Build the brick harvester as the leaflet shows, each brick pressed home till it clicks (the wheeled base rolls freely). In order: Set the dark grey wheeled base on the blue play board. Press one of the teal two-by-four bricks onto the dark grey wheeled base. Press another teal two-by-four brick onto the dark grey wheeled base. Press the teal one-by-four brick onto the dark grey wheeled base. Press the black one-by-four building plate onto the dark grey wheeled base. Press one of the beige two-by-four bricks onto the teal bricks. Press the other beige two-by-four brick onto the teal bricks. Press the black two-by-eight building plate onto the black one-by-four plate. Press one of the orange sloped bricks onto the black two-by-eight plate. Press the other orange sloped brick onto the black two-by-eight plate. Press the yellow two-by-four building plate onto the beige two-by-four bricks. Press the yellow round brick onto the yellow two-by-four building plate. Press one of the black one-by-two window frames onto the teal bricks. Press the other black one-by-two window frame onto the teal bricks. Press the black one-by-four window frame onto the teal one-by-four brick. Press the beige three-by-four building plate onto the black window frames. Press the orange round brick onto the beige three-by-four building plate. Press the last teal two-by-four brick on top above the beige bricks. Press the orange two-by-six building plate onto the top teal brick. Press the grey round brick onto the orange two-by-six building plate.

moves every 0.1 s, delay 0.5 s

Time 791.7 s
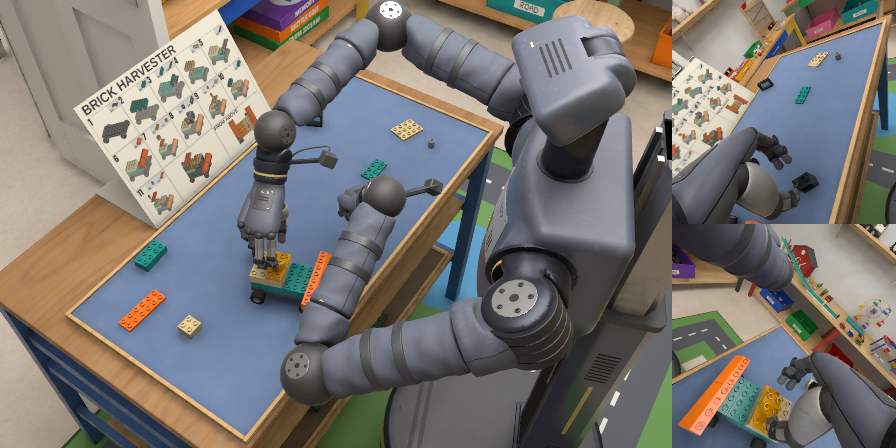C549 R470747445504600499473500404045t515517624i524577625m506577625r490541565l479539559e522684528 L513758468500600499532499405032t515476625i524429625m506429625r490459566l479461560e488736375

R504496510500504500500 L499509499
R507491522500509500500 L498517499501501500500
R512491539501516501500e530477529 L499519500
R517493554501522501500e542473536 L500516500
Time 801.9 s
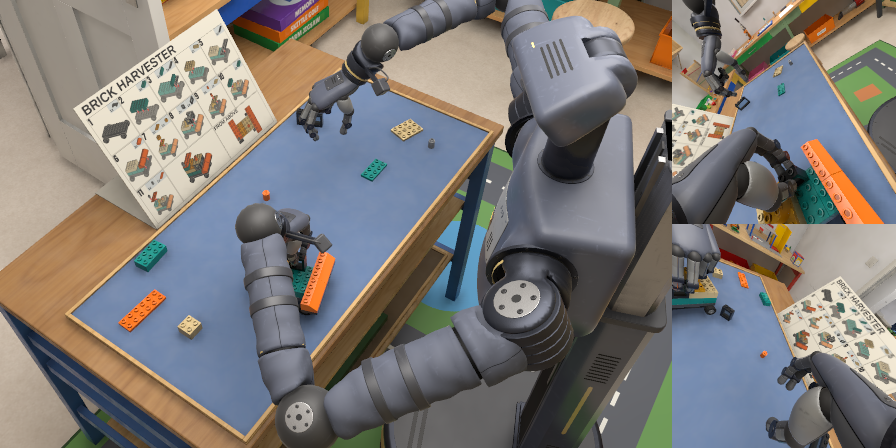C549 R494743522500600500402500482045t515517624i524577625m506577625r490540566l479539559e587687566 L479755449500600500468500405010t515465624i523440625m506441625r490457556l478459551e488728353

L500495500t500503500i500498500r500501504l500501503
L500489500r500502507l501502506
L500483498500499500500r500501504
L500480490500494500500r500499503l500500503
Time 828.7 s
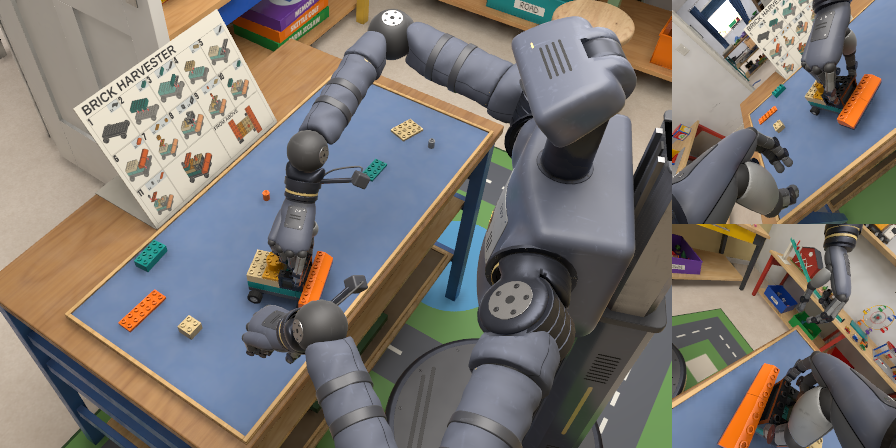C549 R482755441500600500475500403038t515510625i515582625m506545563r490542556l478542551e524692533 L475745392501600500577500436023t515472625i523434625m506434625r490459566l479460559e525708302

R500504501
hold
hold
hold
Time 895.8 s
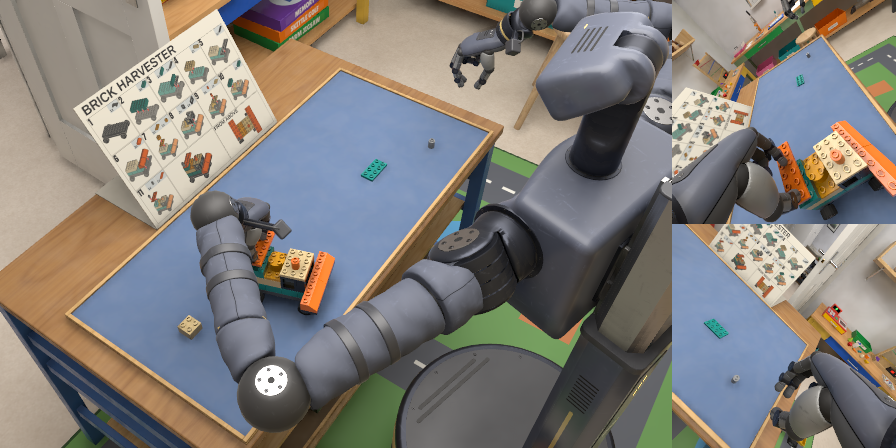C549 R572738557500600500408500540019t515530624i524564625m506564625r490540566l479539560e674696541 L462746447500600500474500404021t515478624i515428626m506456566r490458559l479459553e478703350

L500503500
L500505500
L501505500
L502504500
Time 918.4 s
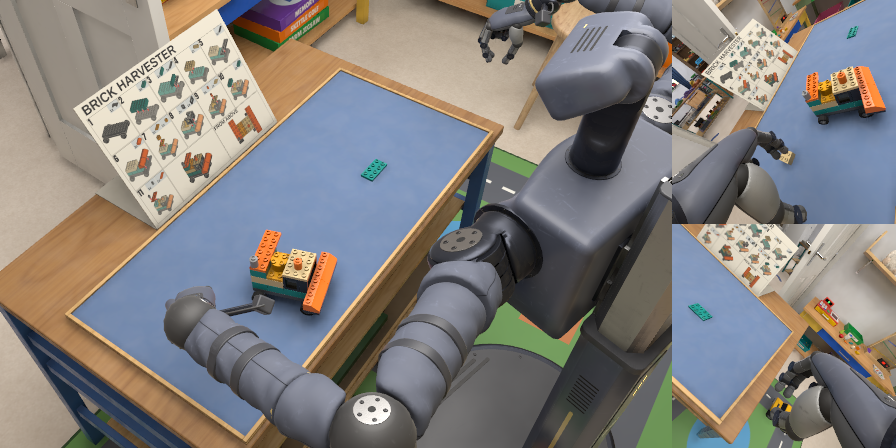C549 R588731571501600499409501542019t515530624i524564625m506564625r490540566l479539560e684697534 L446745399500600500528500404070t515496625i524411625m507411625r490460566l478461559e508680326

hold
hold
hold
hold
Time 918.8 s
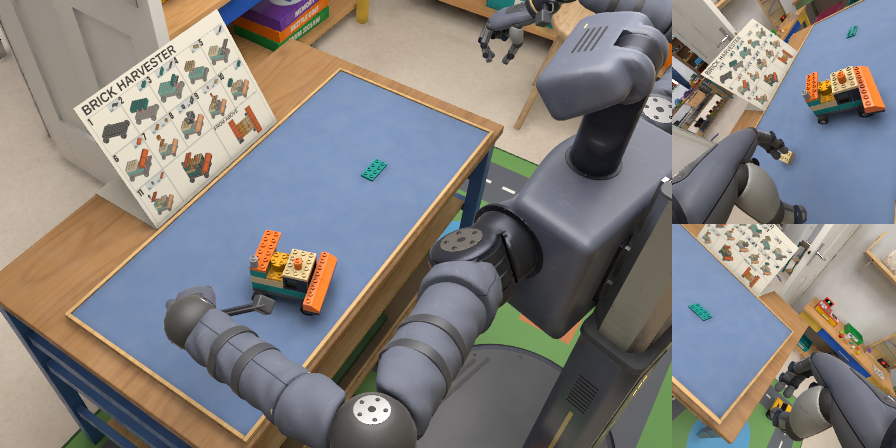C549 R588731571501600500409501542019t515530624i524564625m506564625r490540566l479539560e684697534 L446745399500600500528500404070t515496625i524411625m507411625r490460566l478461559e508680326

hold
hold
hold
hold
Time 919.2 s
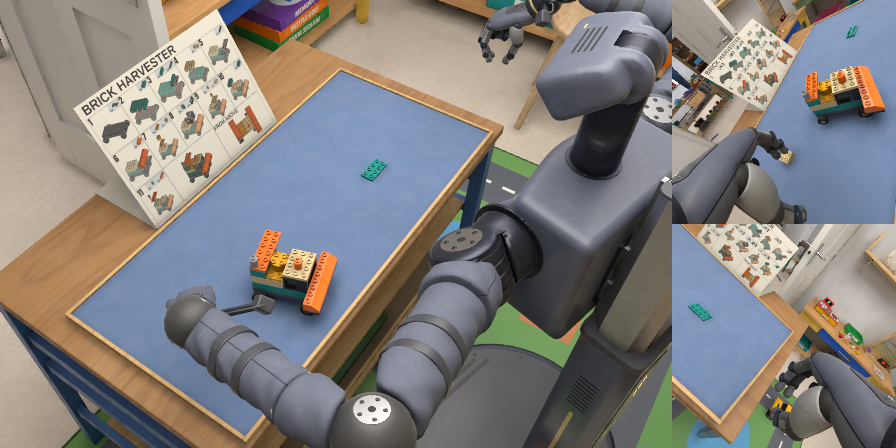C549 R588731571501600500409501542019t515530624i524564625m506564625r490540566l479539560e684697534 L446745399500600500528499404070t515496625i524411625m507411625r490460566l478461559e508680326

done
